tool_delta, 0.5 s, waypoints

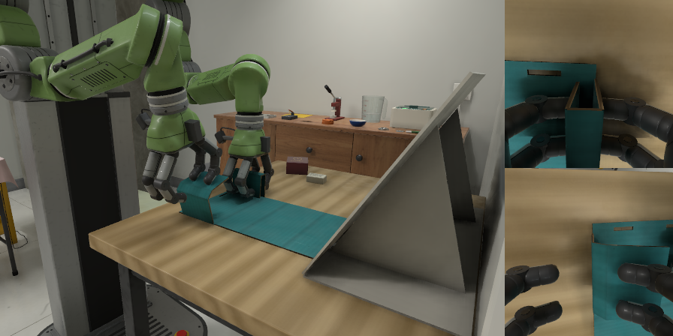R -109 201 554, 12 98 18, 57 -22 79, 48, tips 18 -32 131, 18 32 130, -18 32 130, -18 -32 130. L -5 261 700, 0 100 -2, 57 2 82, 14, tips 18 12 127, 18 -18 127, -18 -18 127, -18 11 129. Base. Camera 262, 0 27 96, 100 -1 0

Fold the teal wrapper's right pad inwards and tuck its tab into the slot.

R500505540503500500502t500500500i500500500m500502500r500500500 L503500510500501500486t500489494i500520490m500520489r500474482 B501499500
